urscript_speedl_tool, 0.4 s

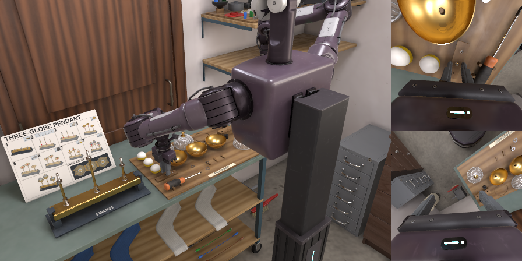R 319 569 1466, 6 100 -4, -99 6 -13, 110. L -177 892 1206, 0 100 -1, 75 0 -66, 22. Base. Camera 933, -2 49 87, 100 4 0

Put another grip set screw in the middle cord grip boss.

speedl(in_tool([-0.001, 0.000, 0.000, 0.00, 0.00, 0.00]), a=5) # right
rq_move(0) # right
speedl(in_tool([-0.001, -0.001, 0.019, 0.00, 0.00, 0.00]), a=5) # left
rq_move(204) # left
set_base([0.000, 0.000, 0.000])
